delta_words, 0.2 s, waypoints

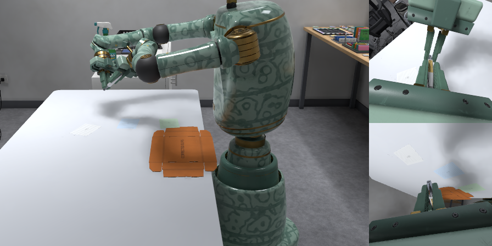R -332 507 1699, 18 72 -67, 64 43 64, 10. L -294 476 1682, -70 67 26, 65 43 63, 12. Base. Camera 1405, 0 37 93, 100 0 0

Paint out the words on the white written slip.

R right 0 tipaway 0 close 9 L right 6 up 6 near 2 tipaway 0 close 12 B500500500
